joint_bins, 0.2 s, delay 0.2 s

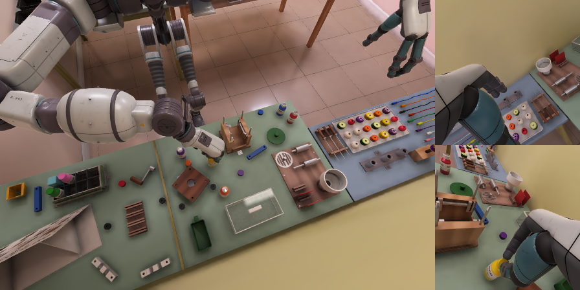R joints 126 35 -97 113 67 -51 35, 690 69 93, 0 0 -100, 63 78 0, 0, tips 21 45 151, 24 71 153, 9 55 79. L joints 99 100 -46 102 95 -70 6, 597 659 326, 0 0 -100, -100 0 0, 119, tips 22 14 152, 30 -130 154, 6 -130 154. Torso joints 292. Base. Camera 957 14 767, -41 12 -91, 27 96 0

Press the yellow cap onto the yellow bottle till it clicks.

128 128 128 128 127 128 128 0 128 128 128 128 128 128 128 127 129 128 128 128 128 128 128 128 255 128 128 128 128 128 128 128 128 128 128 128 128 128
